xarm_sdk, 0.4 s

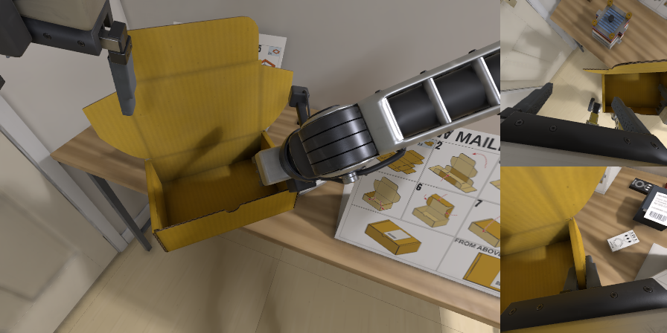R 417 -61 204, 56 18 -81, 31 -95 0, 9. L 346 177 409, 25 27 -93, 6 -96 -27, 110. Base. Head -2 47. Camera 119 -4 532, 68 -3 -73, -4 -100 0
right.set_servo_cartesian([416.8, -60.8, 203.8, 179.7, -36.3, 18.2])
right.set_gripper_position(71)
left.set_servo_cartesian([346.4, 177.2, 409.1, -164.0, -14.8, -0.7])
left.set_gripper_position(850)
base.move(0.0, 0.0, 0.0)
head.move(-2.3, 47.0)

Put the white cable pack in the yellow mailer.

right.set_servo_cartesian([417.0, -60.3, 203.9, 179.8, -36.3, 18.2])
right.set_gripper_position(52)
left.set_servo_cartesian([346.5, 177.8, 408.9, -164.1, -14.8, -0.7])
base.move(7.0, -0.1, -13.4)
